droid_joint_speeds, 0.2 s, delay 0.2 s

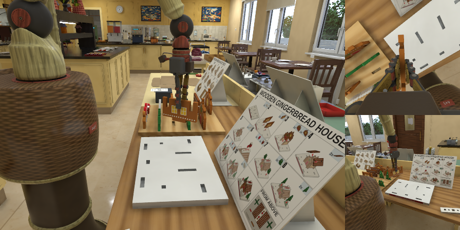R joints -12 17 33 102 0 28 33, 519 106 183, 0 0 -100, -36 -93 0, 11. Torso joints 348. Base. Camera 594 -718 445, -12 93 -35, 99 13 1

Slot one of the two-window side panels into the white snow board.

[0.26, 0.03, 0.00, -0.04, 0.03, -0.01, -0.98, 1.00, 0.000, 0.000, 0.000, 0.00]
